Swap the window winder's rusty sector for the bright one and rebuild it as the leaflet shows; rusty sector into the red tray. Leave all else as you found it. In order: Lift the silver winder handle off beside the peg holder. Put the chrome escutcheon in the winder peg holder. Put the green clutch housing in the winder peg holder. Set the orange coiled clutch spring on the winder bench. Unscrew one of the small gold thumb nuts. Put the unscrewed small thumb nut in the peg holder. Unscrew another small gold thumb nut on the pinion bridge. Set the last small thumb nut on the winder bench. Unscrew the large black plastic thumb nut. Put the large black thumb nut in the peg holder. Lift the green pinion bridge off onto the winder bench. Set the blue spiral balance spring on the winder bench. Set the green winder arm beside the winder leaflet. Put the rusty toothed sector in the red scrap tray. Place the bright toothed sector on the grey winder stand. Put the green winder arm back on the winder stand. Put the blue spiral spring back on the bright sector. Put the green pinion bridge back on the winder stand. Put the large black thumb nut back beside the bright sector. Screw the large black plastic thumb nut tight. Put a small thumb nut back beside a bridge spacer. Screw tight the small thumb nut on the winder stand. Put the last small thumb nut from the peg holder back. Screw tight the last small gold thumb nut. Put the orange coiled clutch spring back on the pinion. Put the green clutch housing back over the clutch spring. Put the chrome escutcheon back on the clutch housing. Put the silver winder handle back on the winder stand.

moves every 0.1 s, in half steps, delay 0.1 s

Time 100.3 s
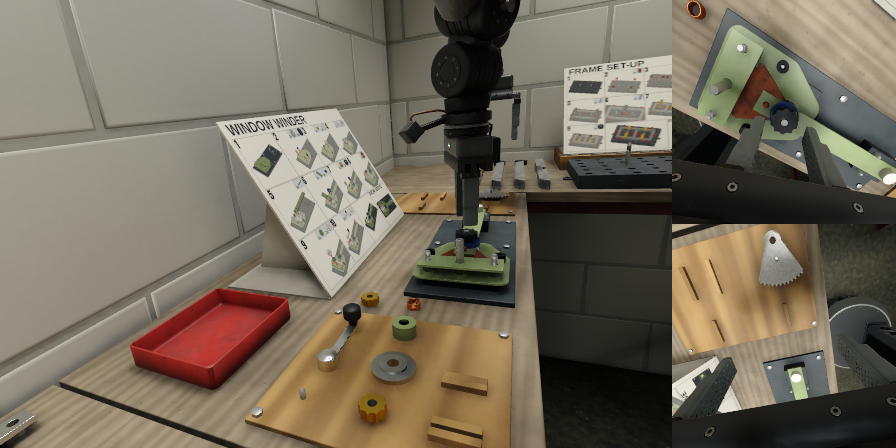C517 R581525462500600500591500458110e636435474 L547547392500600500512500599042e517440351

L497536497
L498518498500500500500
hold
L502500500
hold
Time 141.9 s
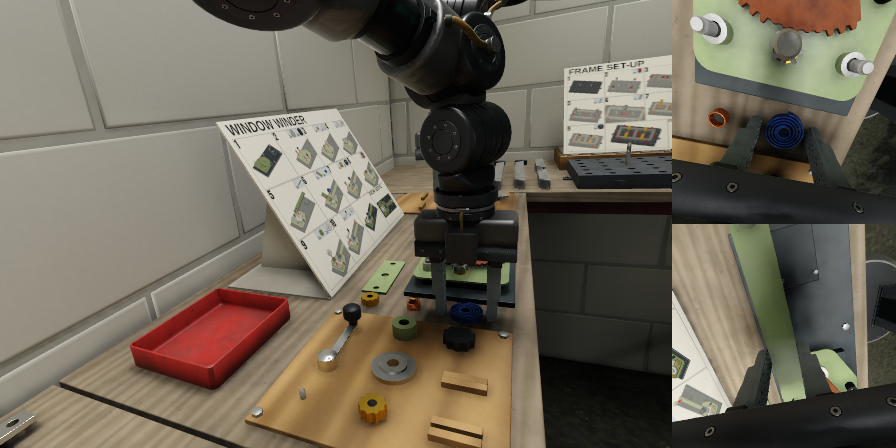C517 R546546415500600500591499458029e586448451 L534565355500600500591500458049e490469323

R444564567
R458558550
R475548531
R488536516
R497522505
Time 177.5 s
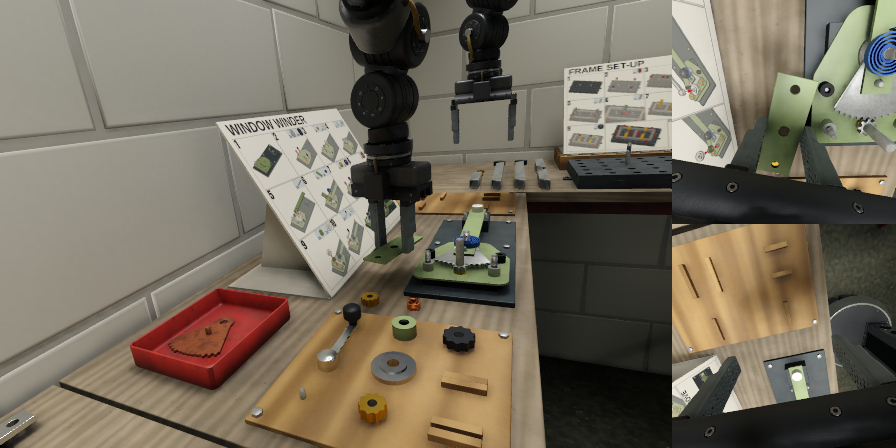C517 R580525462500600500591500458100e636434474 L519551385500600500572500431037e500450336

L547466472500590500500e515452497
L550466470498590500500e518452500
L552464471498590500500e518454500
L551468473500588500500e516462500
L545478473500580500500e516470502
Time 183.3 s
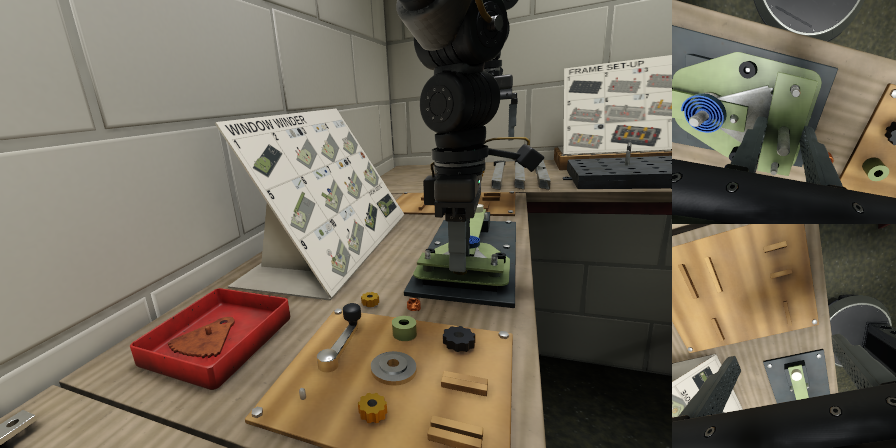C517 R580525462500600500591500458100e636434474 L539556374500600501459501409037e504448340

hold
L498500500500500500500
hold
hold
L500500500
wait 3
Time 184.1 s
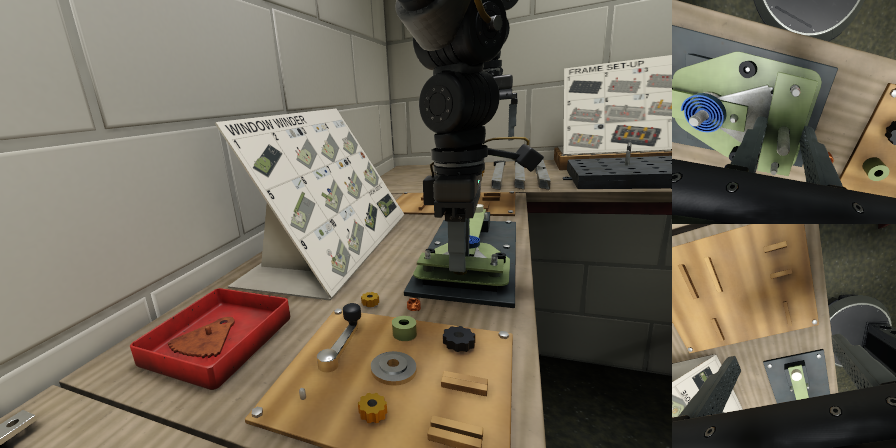C517 R580525462500600500591500458100e636434474 L538556374500600501459501409037e504448340

hold
L500504500500500500511
L502508500
L502508500498502500500
hold
L500500500500500500500
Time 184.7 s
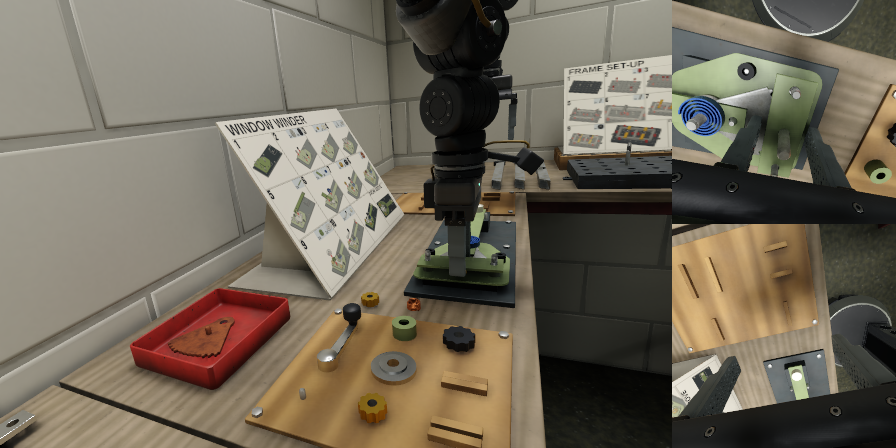C517 R580525462500600500591500458100e636434474 L539557374500600500458500409048e504449341

hold
hold
L500480500
L498458498500498500500
L495436487500490500500
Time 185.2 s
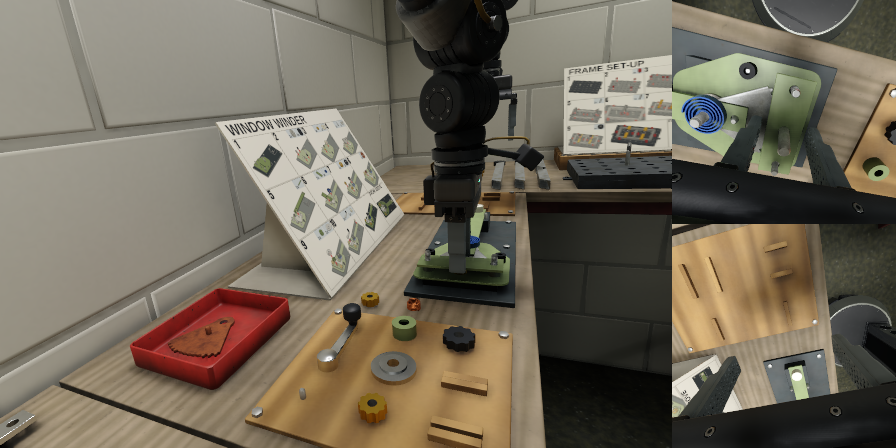C517 R580525462500600500591500458100e636434474 L539554374500600500458500409048e504448341

L491430467500480500500
L481460440500458500500e474464443
L470504413500440500500e461498438
L465534402498432500500e451524436
L465540402498432500500e448534431
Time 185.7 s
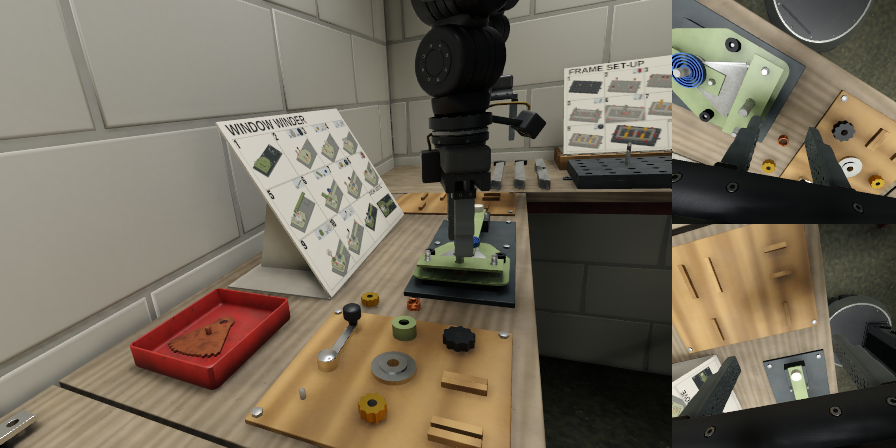C517 R580525462500600500591500458100e636434474 L534546360499600501491501400048e499439329

L469540409500436500500e454536432
L474540416500440500500
L481534438500456500500e469542448
L488526462500474500500e478546462
L493514484500488500500e488530479
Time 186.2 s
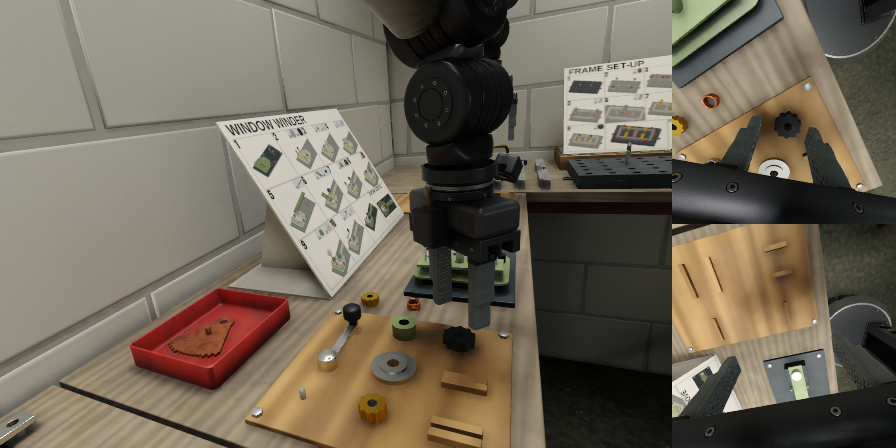C517 R580525462500600500591500458100e636434474 L528556340500600501539501408048e488449312

Le497512493
hold
hold
hold
L500514500498500500494
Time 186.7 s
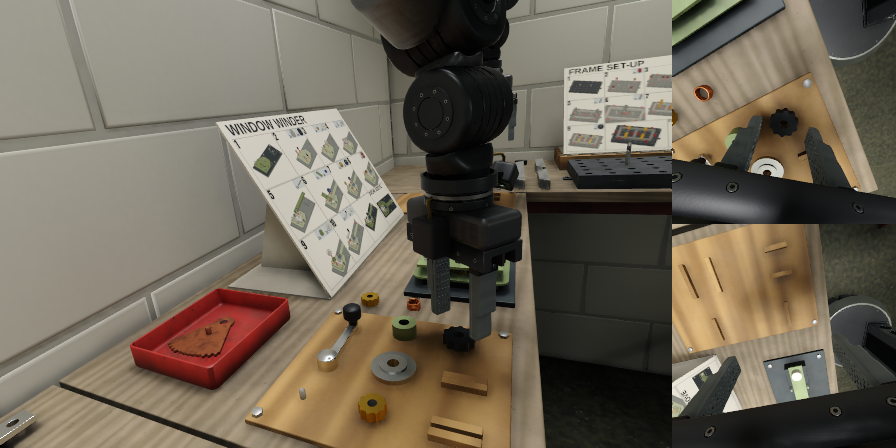C517 R580525462500600500591500458100e636434474 L527557338500600501542501409048e487452309

L500528500
L500532500
L500526500
L500516500
hold
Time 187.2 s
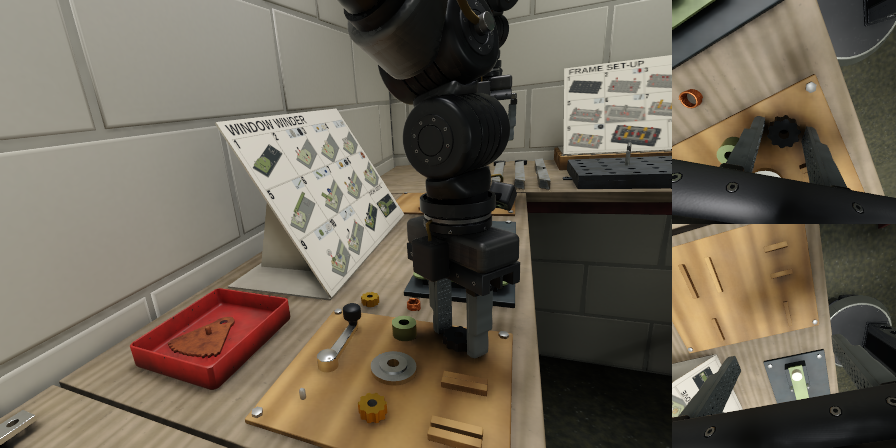C517 R580525462500600500591500458100e636434474 L527563338500600500542500409042e486458310

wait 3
L500500500500500500460
L500500500500500500460
L500500500500500500460
L500498500500500500465
hold
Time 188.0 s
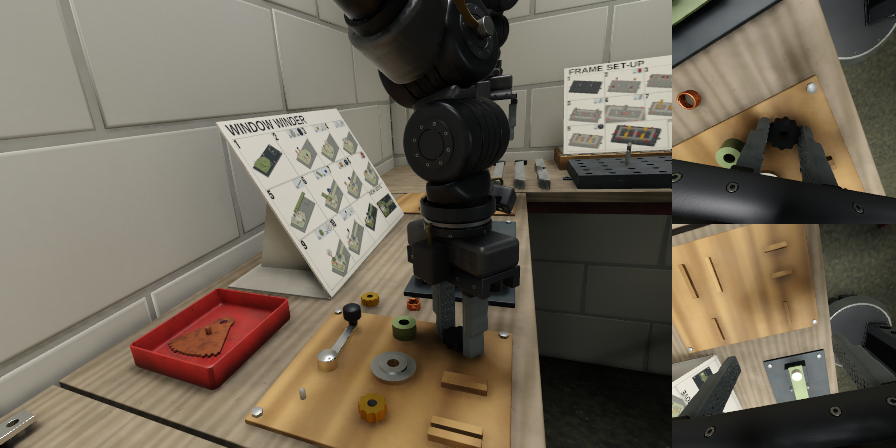C517 R580525462500600500591500458100e636434474 L527563339500600500542500409031e486459310

hold
hold
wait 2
L502480502
L504458509500494500500
L515440534502476500500
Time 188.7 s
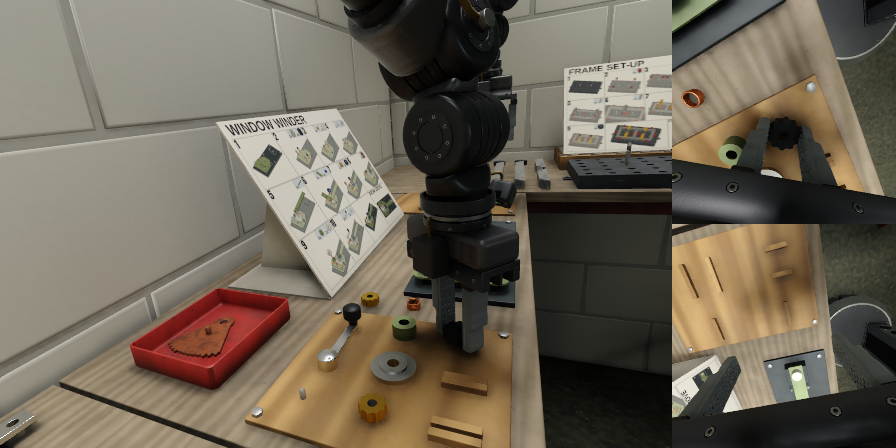C517 R580525462500600500591500458100e636434474 L527561339500600500543500410031e486457310

L525436561500458500500
L534446587500442500500
L539460601500434500500e553460586
L542466606500430500500
L542466606500428500500
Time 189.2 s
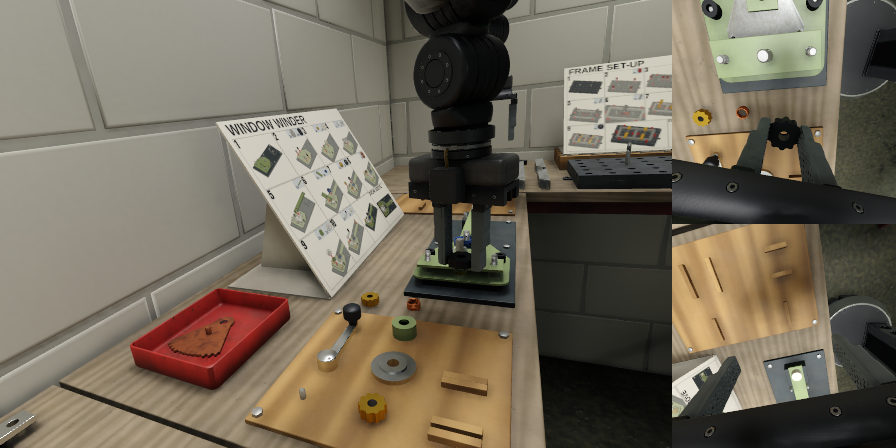C517 R580525462500600500591500458100e636434474 L535547358500600500578500437031e495444324

L542466606500426500500
L540468605500428500500
L540478603502430500500e557498566
L538492597502434500500e555508564
L525520563502456500500
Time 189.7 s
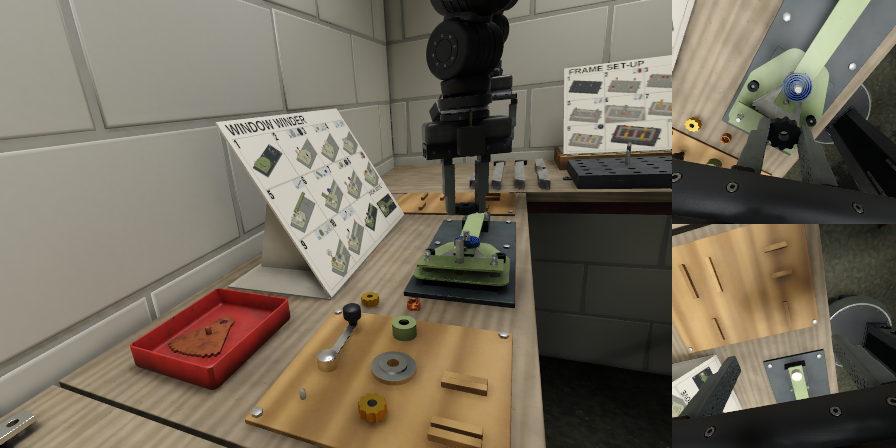C517 R580525462500600500591500458100e636434474 L545540386500600500600500496031e509441343

L510544529500480500500
L501542504
L498526500
L498514498502500500500
L500510498
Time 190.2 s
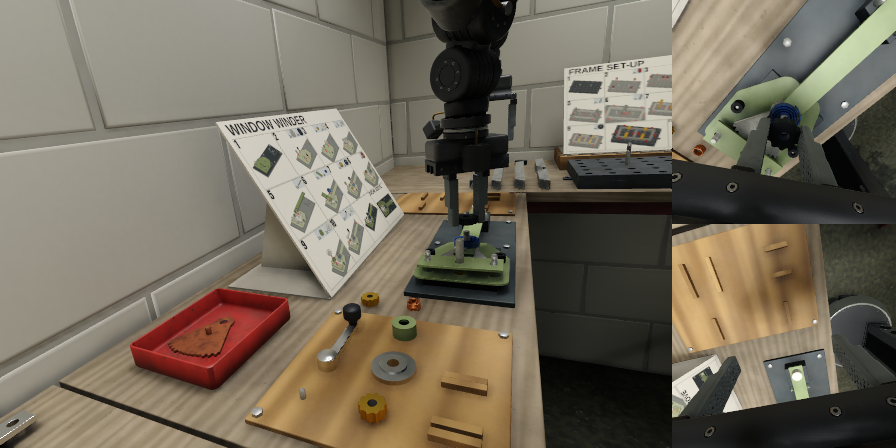C517 R580525462500600500591500458100e636434474 L547548392500600499599500511031e514448351

hold
L500502500
hold
hold
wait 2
L500502500
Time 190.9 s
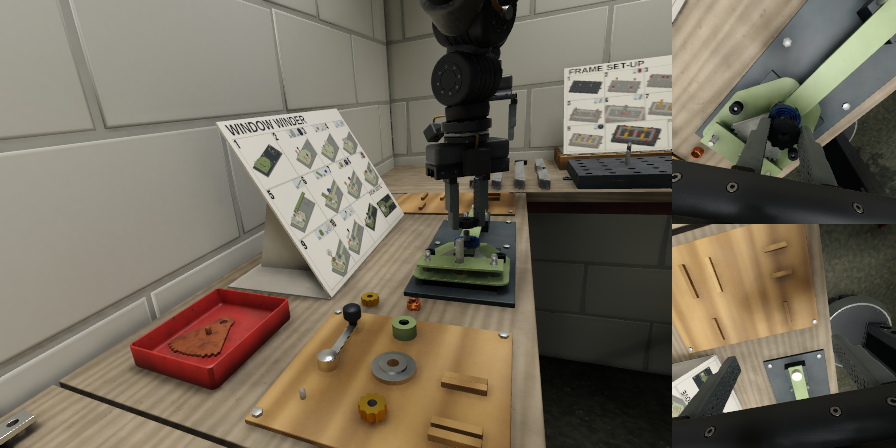C517 R580525462500600500591500458100e636434474 L547549392500600500599500511031e513449351

L500506498
L500508498
L500506500
L500504500
L500506500
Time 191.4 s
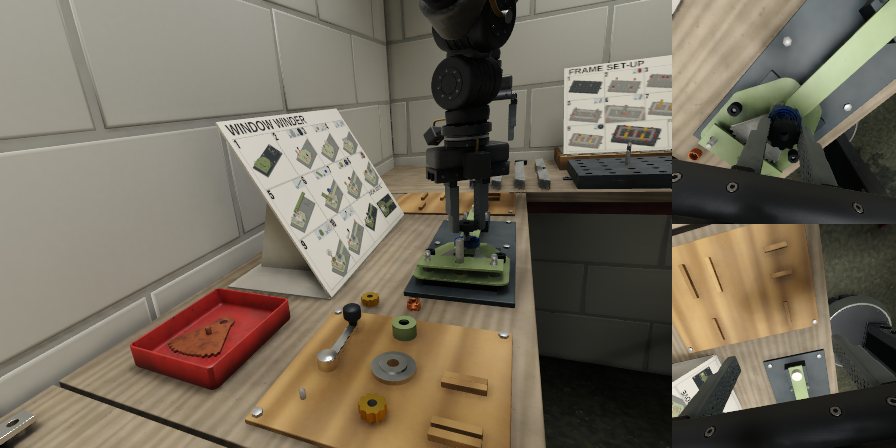C517 R580525462500600500591500458100e636434474 L547550392500600500599500511031e513450351

L500510500
L500512500
L500510498
L500508498
L500504498
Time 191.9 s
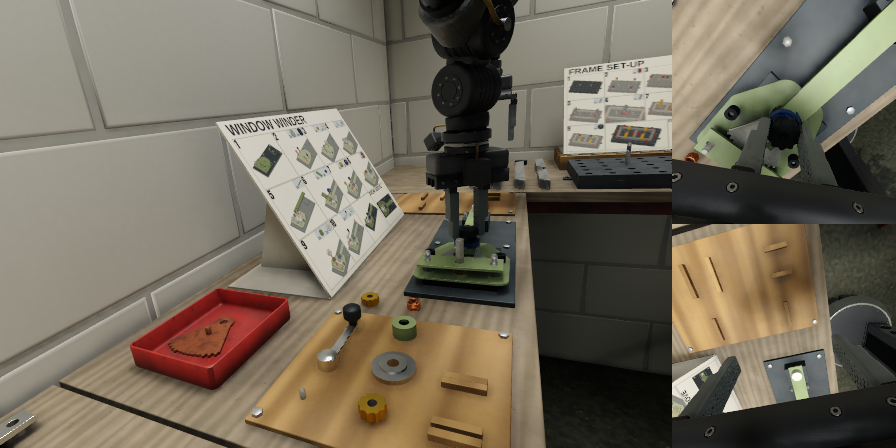C517 R580525462500600500591500458100e636434474 L547552392500600500599500511031e513452352

L500500498
hold
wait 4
L500500498500506500500
L500500498500544500500
L500500498500588500500
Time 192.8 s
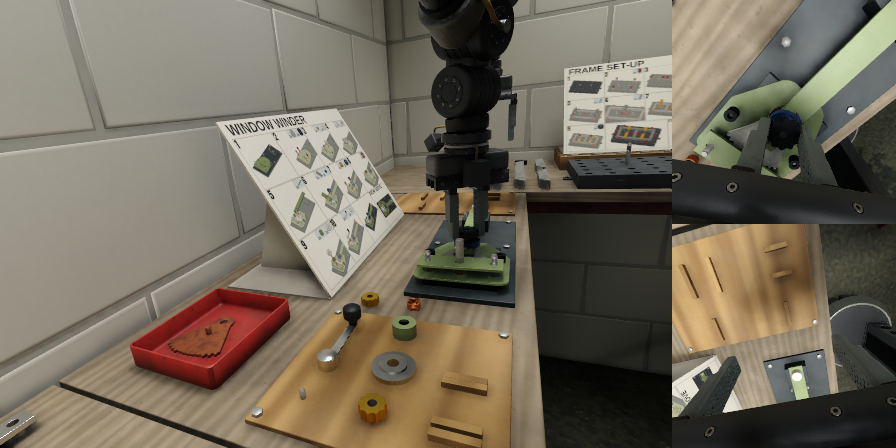C517 R580525462500600500591500458100e636434474 L547553392500600500600500506031e513452352

L500500498500612500500e515474505
L500500498500616500500
L500500498500618500500
L500500498500618500500e517476506
L500500498500616500500
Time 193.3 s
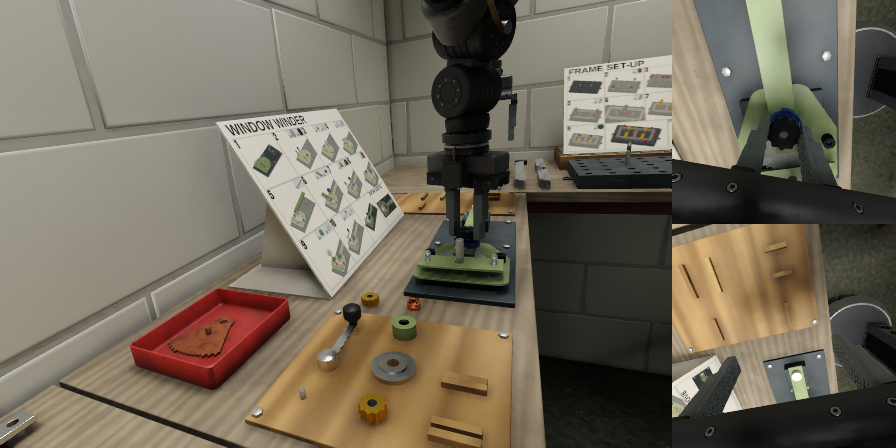C517 R580525462500600500591500458100e636434474 L547553392500600500561500421031e516447353

L500500498500616500500
L500500498500616500500e504494501
L500500498500616500500
L500500498500618500500e498502500
L500500498500618500500
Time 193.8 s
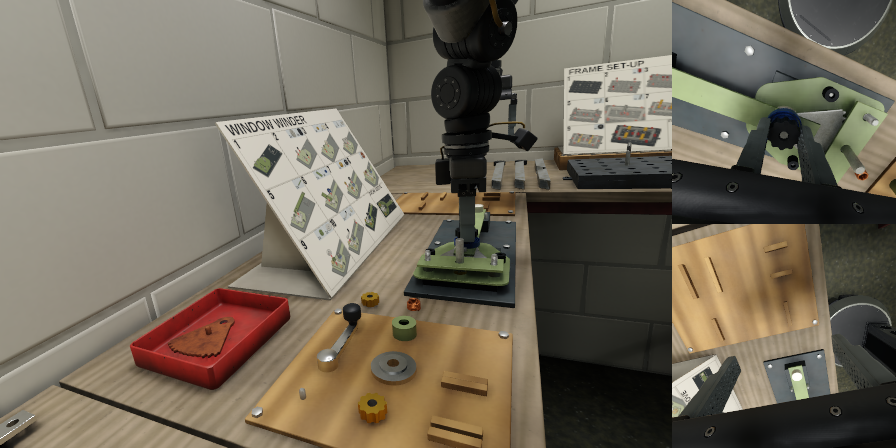C517 R580525462500600500591500458100e636434474 L547553392500600500463500407031e519443353

L500500498500616500500e498502500
L500500498500616500500e498502500
L500500498500616500500
L500500498500616500500e500502500
L500500498500618500500
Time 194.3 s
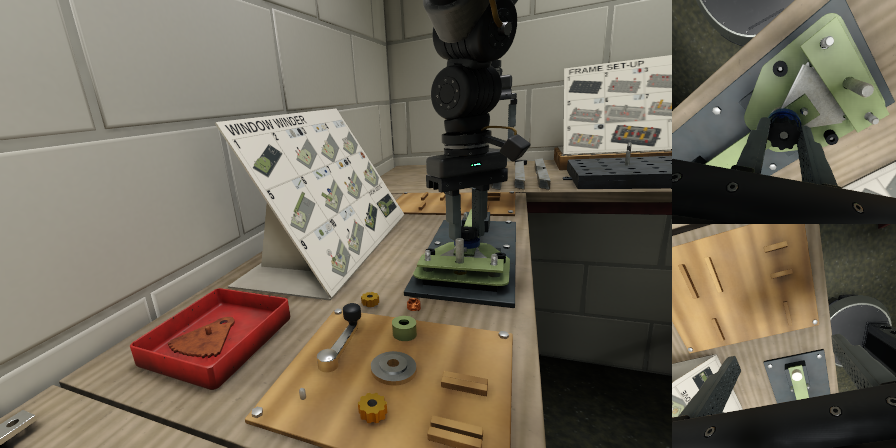C517 R580525462500600500591500458100e636434474 L547553392500600500401500484031e519443354

L500500498500618500500e496506499
L500500498500616500500
L500500498500616500500e494508499
L500500498500616500500
L500500498500614500500e498504500
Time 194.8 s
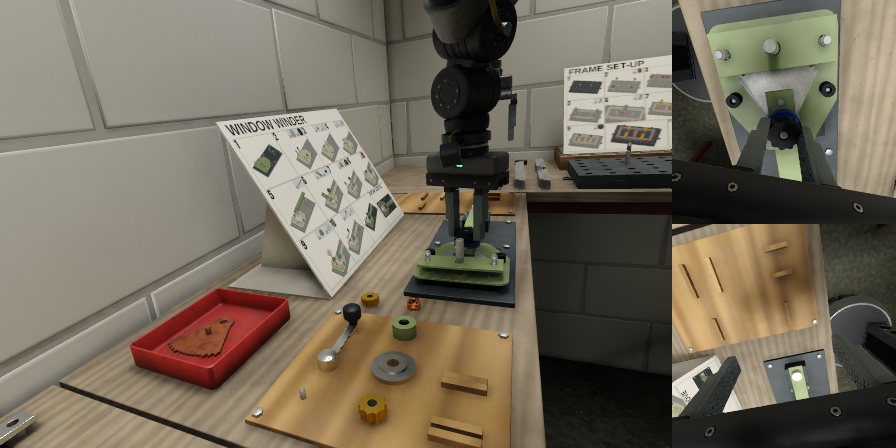C517 R580525462500600500591500458100e636434474 L547553392500600500437500577031e519443354

L500500498500616500500e500500500
L500500498500616500500e502498500
L500500498500616500500e503502503
L500500498500610500500
L500500498500570500500
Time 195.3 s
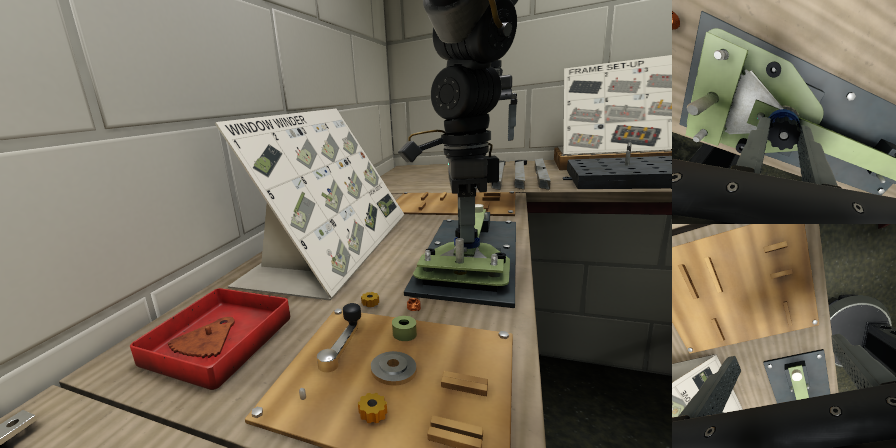C517 R580525462500600500591500458100e636434474 L547553392500600500534500594031e519443354

L500500498500528500500
hold
hold
L500500498500498500511
hold
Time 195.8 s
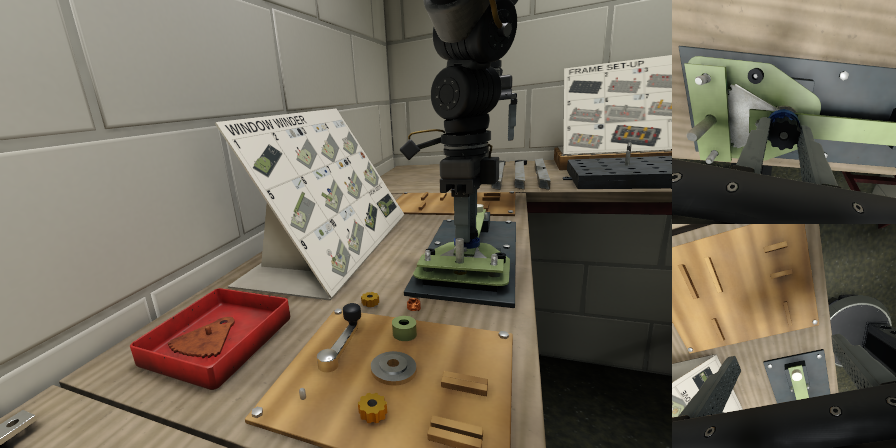C517 R580525462500600500591500458100e636434474 L547553392500600500553500585031e520442354

hold
hold
L500498500500492500500
L500500500500454500500
L500500500500412500500
